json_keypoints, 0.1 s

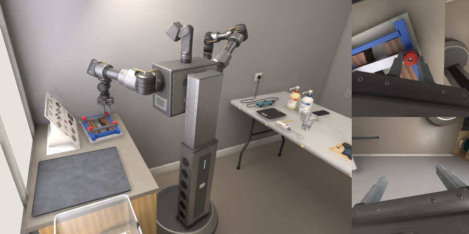R 364 -505 336, 0 0 -100, 0 100 0, 110. L 618 275 83, 0 0 -100, -63 -78 0, 30. Base. Camera -939 873 869, 69 -57 -45, -62 -78 4
{"right": {"points": [364.0, -505.0, 455.6, 364.0, -570.0, 335.6, 364.0, -440.0, 335.6]}, "left": {"points": [618.3, 274.6, 203.0, 601.8, 255.1, 83.0, 633.6, 294.2, 82.9]}, "base": [0.0, 0.0, 0.000]}

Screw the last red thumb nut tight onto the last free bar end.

{"right": {"points": [364.3, -505.0, 456.4, 364.3, -569.9, 336.4, 364.3, -439.9, 336.4]}, "left": {"points": [618.3, 274.1, 202.9, 597.9, 267.1, 83.0, 637.8, 281.9, 82.9]}, "base": [0.1, 0.0, 0.000]}
